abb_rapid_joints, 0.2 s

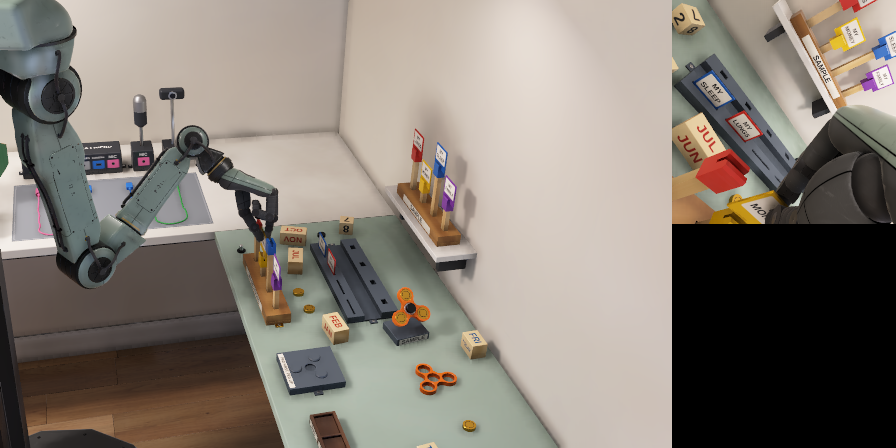R joints -40 3 127 -43 -97 11, 505 154 916, 16 -40 -90, 99 6 15, 0, tips 19 49 148, 22 65 150, 8 54 76, -14 52 67. Torso joints 612. Base. Camera 388 -1562 1945, 14 85 -50, 99 -13 6
MoveAbsJ [-39.8,3.2,126.8,-43.5,-96.9,11.1], vmax, fine, tool0;
g_MoveTo 0.0;
Set_thumb [19.4,48.8,148.4];
Set_index [22.0,64.5,150.4];
Set_middle [8.3,54.4,76.0];
Set_ring [-13.6,51.5,67.3];
Set_torso [611.8];
Set_base [0.0,0.0,0.0];

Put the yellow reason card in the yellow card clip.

MoveAbsJ [-40.0,2.8,126.2,-43.7,-96.4,11.7], vmax, fine, tool0;
Set_thumb [21.3,61.8,143.9];
Set_index [24.6,51.1,145.5];
Set_middle [8.3,54.5,76.0];
Set_ring [-13.6,51.1,67.2];
Set_base [0.2,0.0,0.0];
